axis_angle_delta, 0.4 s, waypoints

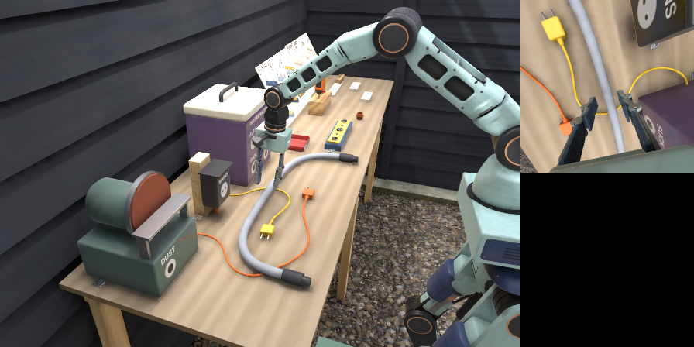R 642 -113 926, 13 -1 -99, 99 -8 13, 47. Base. Camera 355 913 1558, 25 -83 -50, -96 -28 -1

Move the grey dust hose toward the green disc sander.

position: 0.6 -0.2 -4.6; rotation: -0.26 -0.95 -0.18 0.1; gripper: 4.6
base: 0.0 0.0 0.0
